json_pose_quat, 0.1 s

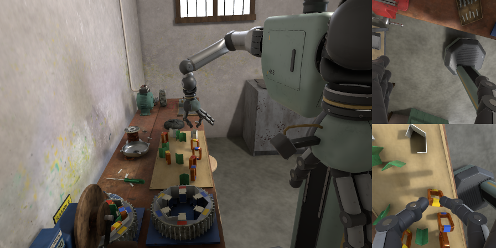R 310 -523 140, -8 3 -100, -94 34 9, 15, tips 0 -17 145, 23 103 129, 0 16 147, -23 103 129. L 302 449 401, 0 0 -100, 0 -100 0, 126, tips 0 76 145, 23 -74 147, 0 -74 147, -23 -74 147. Base. Camera 529 684 649, -13 -92 -38, -99 16 -4
{"right": {"position": [0.310, -0.523, 0.140], "rotation": [0.024, 0.574, -0.818, -0.036], "gripper": 0.015, "thumb": [0.000, -0.017, 0.145], "index": [0.023, 0.103, 0.129], "middle": [0.000, 0.016, 0.147], "ring": [-0.023, 0.103, 0.129]}, "left": {"position": [0.302, 0.449, 0.401], "rotation": [0.001, 1.000, 0.000, -0.001], "gripper": 0.126, "thumb": [0.000, 0.076, 0.145], "index": [0.023, -0.074, 0.147], "middle": [0.000, -0.074, 0.147], "ring": [-0.023, -0.074, 0.147]}, "base": [0.000, 0.000, 0.000]}

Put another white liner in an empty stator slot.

{"right": {"position": [0.294, -0.571, 0.136], "rotation": [0.029, 0.561, -0.826, -0.042], "gripper": 0.016, "thumb": [0.000, -0.018, 0.145], "index": [0.023, 0.102, 0.129], "ring": [-0.023, 0.102, 0.129]}, "left": {"position": [0.303, 0.449, 0.401]}}
